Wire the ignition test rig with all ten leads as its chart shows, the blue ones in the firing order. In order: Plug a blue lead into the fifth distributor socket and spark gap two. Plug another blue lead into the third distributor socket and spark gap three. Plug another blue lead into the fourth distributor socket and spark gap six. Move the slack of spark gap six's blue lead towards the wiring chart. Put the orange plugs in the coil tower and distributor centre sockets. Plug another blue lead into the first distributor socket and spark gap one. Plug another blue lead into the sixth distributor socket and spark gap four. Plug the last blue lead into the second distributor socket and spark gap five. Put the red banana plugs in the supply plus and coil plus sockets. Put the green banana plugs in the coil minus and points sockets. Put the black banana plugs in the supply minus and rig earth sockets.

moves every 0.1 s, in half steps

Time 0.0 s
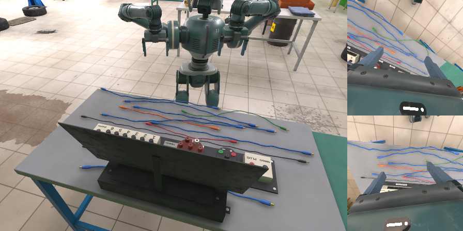C540 R479613522500600500600500505110e433573580 L576604502500600500600500506110e631562551

hold
hold
L498502497500500503500
L494504495499498508500
L488504491498498511500
L482504489497498517500e506502501
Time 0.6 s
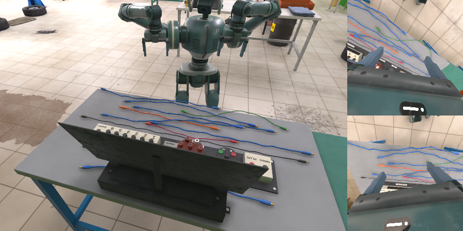C540 R479613522500600500600500505110e433573580 L574605500494600499600506507110e633563550

L477506485498496521500e510502503
L476504481496494525500e514506499
L471502474495494531500e519510499
L469502471494492536500e522512499
L466496468494488539500e523512501
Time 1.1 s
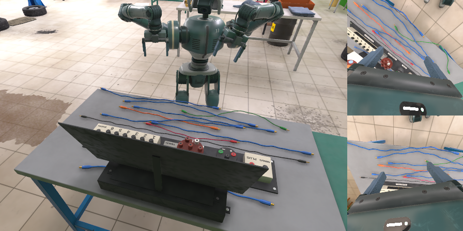C540 R479613522500600500600500505110e433573580 L566606493466594494593535513110e636564550

L467490462492486540500e524514499
L470484455492482543500e526516498
L474478447491478549500e528518502
L482470441491476552500e530518503
L493464433491472552500e531520502
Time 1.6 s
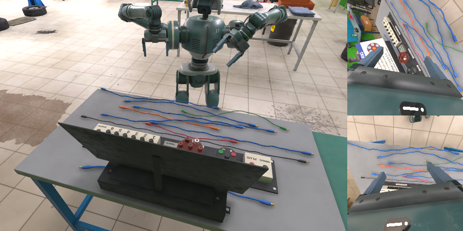C540 R479613522500600500600500505110e433574580 L560601481435573479569569523110e643569550

L507458425489466553500e532520504
L522456419489462553500e534522505
L540456416489458553500e535524507
L562456412490452554500e535524507
L583460410491448552500e534526510
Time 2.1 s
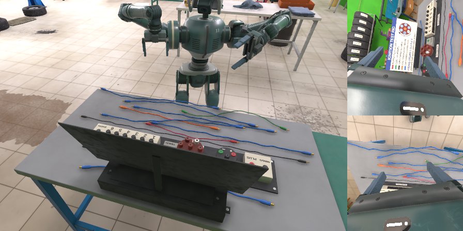C540 R479613522500600500600500505110e433573580 L568590459422532446516593532110e652575551

L599462412493444552500e532524509
L610464420499442556500e526520508
L612460430503440562500e518514507
L605458440510442572500e507506502
L592458453519446580500e496498498
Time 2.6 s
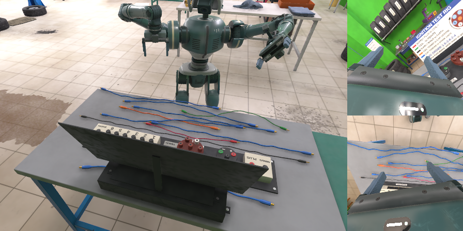C540 R479613522500600500600500505110e433573580 L597579438456498410448582524110e658580553

L581466465521448583500e489492495
L582486477524448579500e486490495
L595504485523446572500e488490497
L606524496525442564500e492492499
L613540512526440555500e496492501
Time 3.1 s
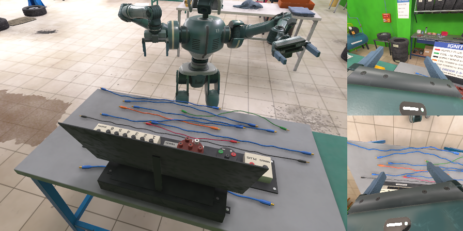C540 R479613522500600500600500505110e433574580 L626579433513508401402518488110e655578552

L608550525527442547500
L597554538527444540500
L583554549528448534500
L570554555528452532500e498490504
L557552557527456527500e496488505
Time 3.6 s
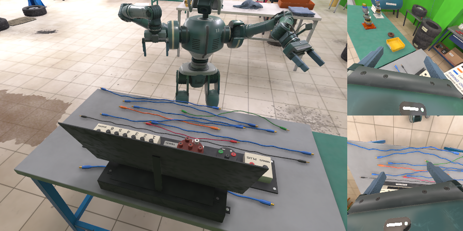C540 R479613522500600500600500505110e433573580 L649593445549543424418494443110e656576553

L545548558527460523500
L535542558524464519500
L526536555523468518500
L519528550521474515500
L514522542517480510500e498494501
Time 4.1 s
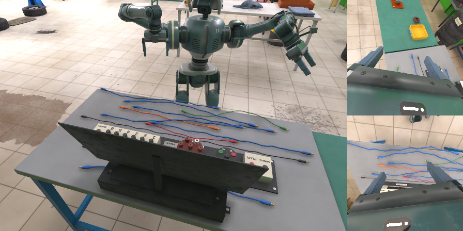C540 R479613522500600500600500505110e433573580 L657603460559565452440496420110e656576554

L510518535513482508500e497494502
L507512527510486507500e498496501
L504508519508492504500
L502504509504496502500
hold
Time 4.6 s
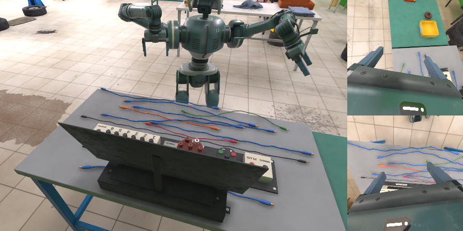C540 R479613522500600500600500505110e433573580 L659606465560571463447500415110e656575554

hold
L500500500
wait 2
R500500500499500498500
R502500499499502496500
R506498498498504491500e496502508
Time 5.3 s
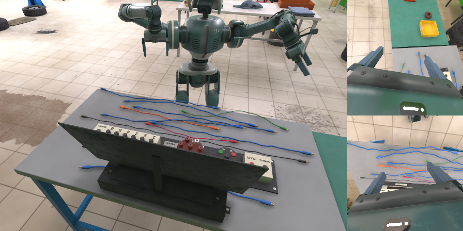C540 R479613522502600499600498504110e433574580 L659606465560571463447500415110e656575554

R508498497497506485500
R509496496496510481500e491508519
R510494493495512476500e492506523
R515490489493512470500e488510524
R516486488492514466500e486514525
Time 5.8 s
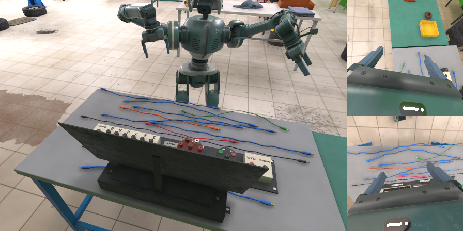C540 R482611520522597494597478496110e430576585 L659606465560571463447500415110e656575554

R517482485492518462500e485520526
R517476480491520457500e483524527
R517468475490522453500e483528527
R516460471489524448500e483532527
R512452466489524444500e482536526
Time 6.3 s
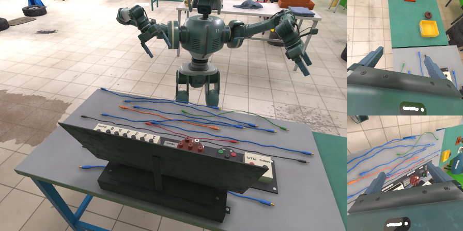C540 R486605515554582480581443483110e426583592 L659606465560571463447500415110e656575554

R507442462488526439500e482540523
R499436458488528437500e483546520
R491430454490530433500e485548516
R481426450492530429500e487548509
R469424448496530426500e488552504
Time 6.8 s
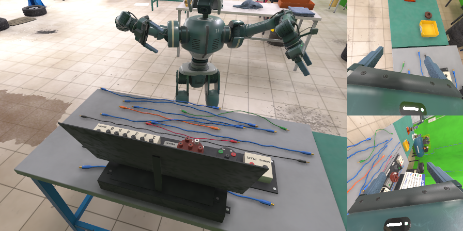C540 R485585502583529452520405477110e422595597 L659606465560571463447500415110e656575554

R457428445498530427500e489556495
R448434439503530426500
R443444435507528425500
R439458431512526425500
R440472428516524427500
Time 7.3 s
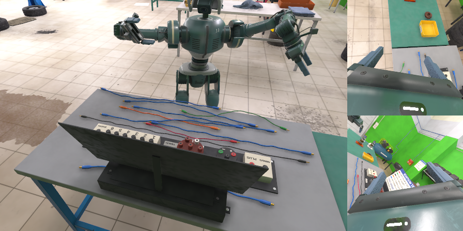C540 R470569486568476431447418477110e420608593 L659606465560571462447500415110e656575554

R444488424521522430500e505542459 Le498500501
R454504420526520434500e507534452
R467516415533518436500e508522447
R483534416537516443500
R499542421538514450500
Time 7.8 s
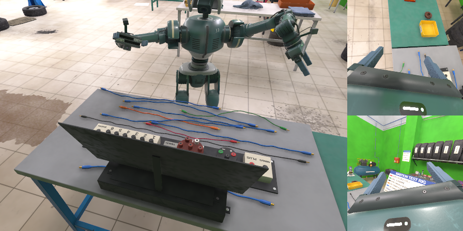C540 R459571464534465413407472475110e422616580 L659606465560571462447500415110e656575554

R513552426542512456500e515496447
R526558434546510464500e518490447
R537564446546510471500e518484450
R542562456547510476500e520474453 Le499502498
R542562466546510481500e522466456 Le499502498
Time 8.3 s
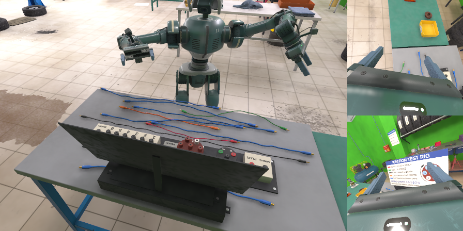C540 R467587446518496402403514482110e428612565 L659606465560571463447500415110e656575554

R542556476545512490500e523462461
R539552486544512495500e526458461
R535548497544512500500e527454465
R526542505541514502500e525450474
R519534513536514506500e525450479
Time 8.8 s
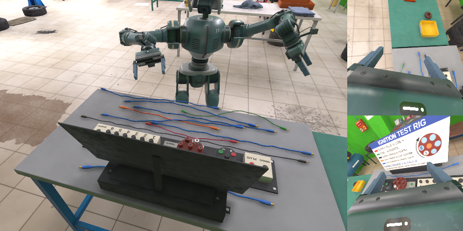C540 R477600443508532406403523499110e435600556 L659606465560571463447500415110e656575554

R511526519534514510500e526452481
R505520524532514509500e523454488
R499514526529514509500e521456492
R495510526525514511500e521458495
R493506528523514511500e520460497
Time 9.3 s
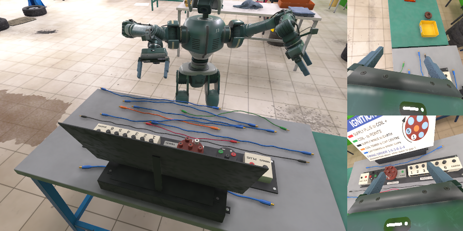C540 R478606449491560421403511520110e441588553 L659606465560571462447500415110e656575554

R490502527519514509500e517468500
R489498523516512508500e513474501
R490498520512510506500e511476502
R492498516509508506500e510480503
R494498512508504504500e506488501
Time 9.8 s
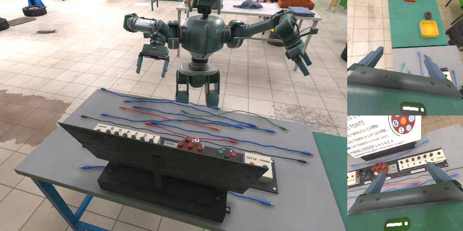C540 R476606455479569431405501531110e444580553 L659606465560571462447500415110e656575554

R498498507504502502500e503494500
R500500503
hold
hold
B502500499
B509499494
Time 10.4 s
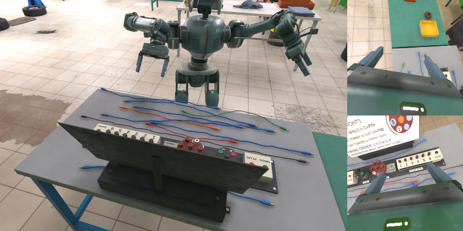C540 R476606456477570433405500532110e445580553 L659606465560571462447500415110e656575554

B520498487
B532498479
B543497472
B551495467
B558494463
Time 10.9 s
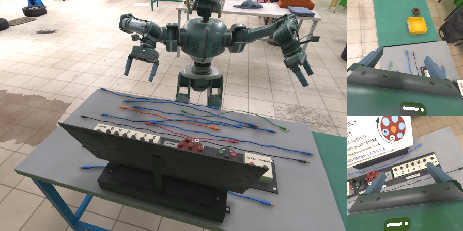C540 R461606445472570435408500540110e439580544 L644606438556571457440500420110e649575526

B562494460
B563494458
B562494459
B559494461
B554495464
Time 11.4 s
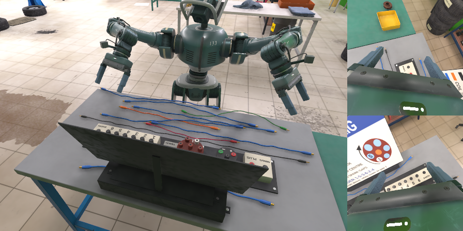C540 R433606427462570440415500553110e426580528 L612606391549571449428500430110e631575478

B546496470
B538497476
B527498482
B515499490
hold
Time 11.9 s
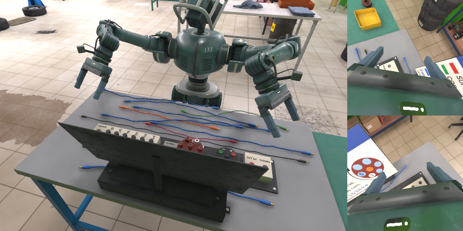C540 R416606418457571444420500560110e418580521 L592606368545571445423500437110e618575453

hold
hold
hold
hold
hold
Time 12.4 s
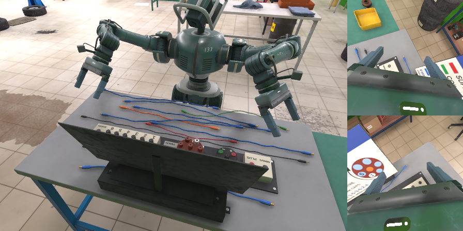C540 R416606419457570443420500560110e418580521 L593606369545571445423500437110e619575454

hold
R498510494500500500460 L498510497500500500460
R495524484500500500460 L493524490500500500460
R494544472500500500460 L488544484500500500460
R493562463500500500460 L485562479500500500460
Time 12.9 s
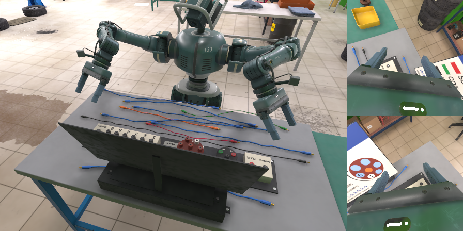C540 R416611416457570443420500560088e418581518 L591611367545571445423500437087e617577452

R490580460500500500460 L483580477500500500460
R492594462500500500460 L482592479500500500460
R494600468500500500462e505530469 L484600482500502500462e485536479
R494602472e506530471 L488602484e484536482
R495602476e506538471 L491604487e485542479
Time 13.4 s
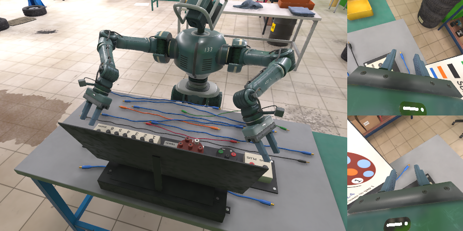C540 R413636406457571444421500561043e420590509 L587636362545571445422500437042e613587446

R495602479e506542471 L489604488e483546480
R496598481e509542471 L489598488e481546481
R497590485e508540474 L493590490e481544484
R497574490 L495576494
R500556493 L496556498
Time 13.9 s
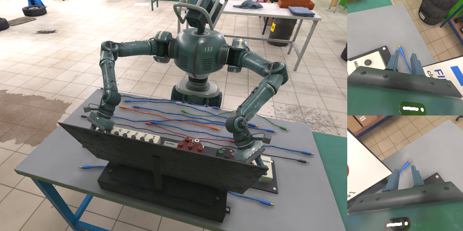C540 R412662401457571444421500561032e422601502 L585662359545571445422500437031e608599442

R500536497 L499536498
R500520500 L499520498
R500510500 L500510500
hold
hold
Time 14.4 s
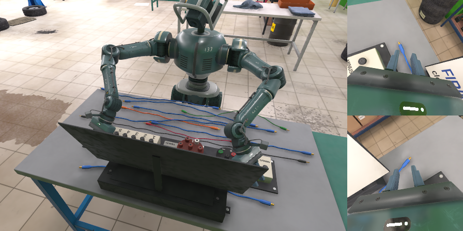C540 R412668400457571444420500561032e422604501 L585668359544571445422500437031e607602441

hold
hold
R494506495500502500513 L505506496500500500503
R486516491 L511516495
R477530482 L520528490500498500500
R469538475 L525536487
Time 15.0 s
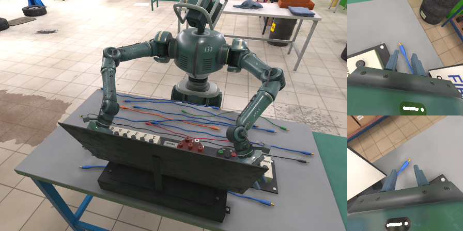C540 R409671398456571444421500561045e424606498 L587671357545571445423500437034e607605441

R470544470 L527540483
R476546468 L526542481e500538497
R488546469 L525540479500498500500
R495542474 L524538475
R500534483 L513536478
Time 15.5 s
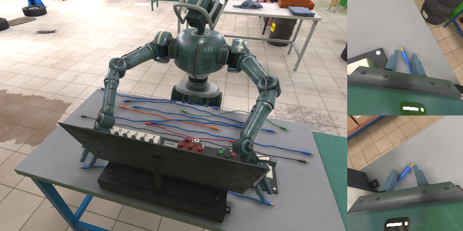C540 R404684389456571444421500561045e431617490 L595683351545571446423500436034e606614440

R501526492 L505536484
R502518496 L500530490
R500518497 L498526497
L497520500
L498514497
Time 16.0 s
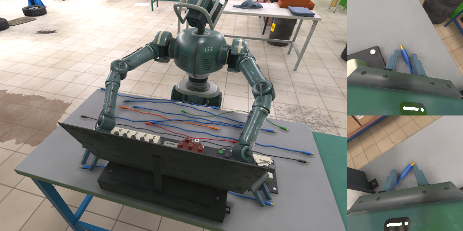C540 R404686389458570442420502560045e432620490 L595689350545570446423500436034e602620440

R499510498504502502500 L498510497
hold
R498508497504502502460 L499508496498500501465
R498508497504502502460 L499508496498500501500
R498508497504502502460
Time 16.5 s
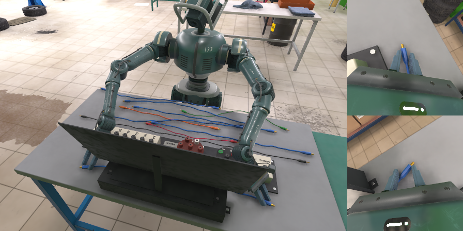C540 R404687389458570442420501560030e432620490 L595689350545571446423500436017e602620440

R498508497504502502465
hold
hold
R494510499
hold
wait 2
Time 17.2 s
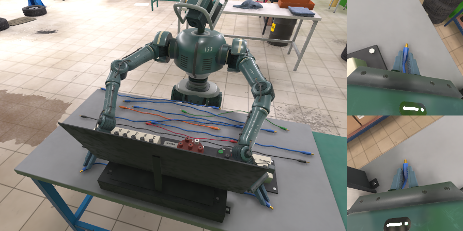C540 R405686389458570442420501560014e433620489 L594689350545571446423500436014e601620440

R497506502
R499502506506502501510
R499502506503502500508
hold
hold
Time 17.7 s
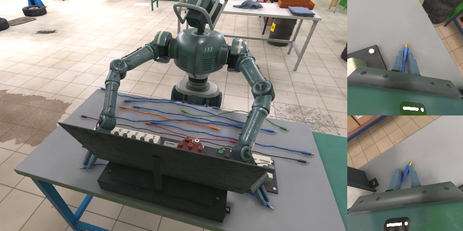C540 R405686390457570443421501561022e432619490 L594689350545571445423500436014e602620440

R499504498
R494504492
R491504487
R492506486
R489506485503502500490
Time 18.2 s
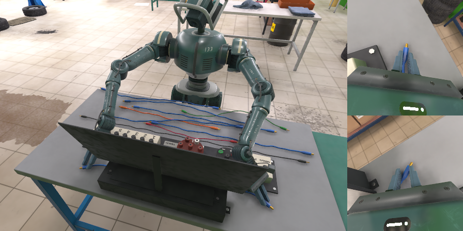C540 R404686389457570442420501560023e433620489 L594689350545571445423499436014e601621440

R491508487504504499490
R491510492504506499490
R491512494506508498492
R492512493508508497492
R492516496508510497494
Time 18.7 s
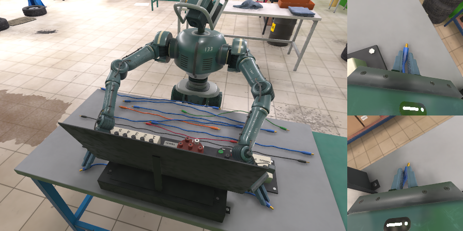C540 R404685388458568440418501558012e432620490 L594689350545571445423499436014e601621440

R492516496508510497494
R492516496509508496494
R493524498510508497495
R492522499
hold
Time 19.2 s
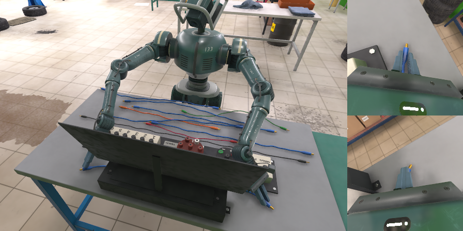C540 R404684387459568439418502558000e432620490 L594689350545571446423500436014e601621440

hold
R499506496500500500500 L498504497
hold
hold
hold
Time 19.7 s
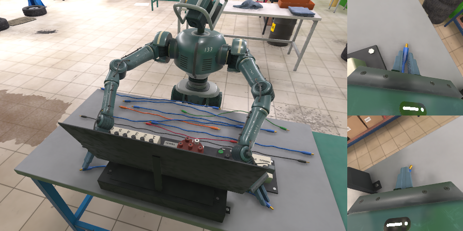C540 R404684387459567437418503556000e431619490 L594689350545571445423500436014e601620440

L500506497
R500506500504502499540 L500504497
R501504502504502499540
R504500505503502500540 L500502497
R507494512500498500534
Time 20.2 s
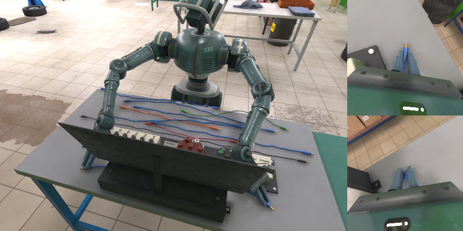C540 R404684387459568439418502557019e431619490 L594689349545571446423500436014e601620440

R510486517500494500500 L502500499
R515482521500490503500
R517480523500488503500
R514482522500486503500
R513486518500486503500
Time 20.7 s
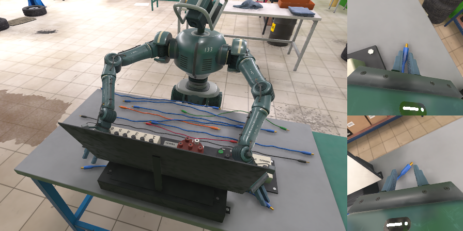C540 R408679393464566435413500549044e424613498 L594689349545571446423500436014e601620440

R511492512500490503500
R506496508
R502498503
hold
hold
hold
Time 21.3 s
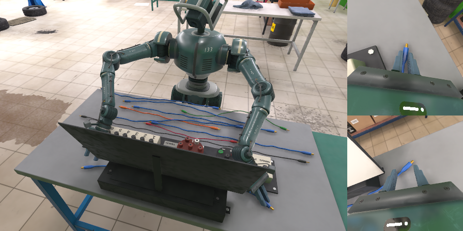C540 R410678395466566433411499545044e422612500 L594689349545571446423500436014e601620440

R494506492500504500503
R490514483500510500500
R487526475500512500500 L500500500
R484532475500512500500
R488532484500508500500
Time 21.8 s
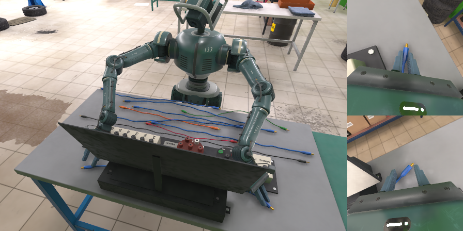C540 R407683390461566436415499552047e427617494 L594689349545571446423500436014e601620440

R494526492
R498518497
R502510499
R500504500
hold
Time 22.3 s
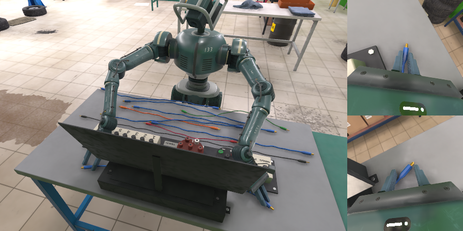C540 R406687389460566437415499553047e429620492 L594689349545571446423500436014e601620440

hold
R500500500500500500460
R500500500500500500460
R500500500500500500460
R500500500500500500463
hold
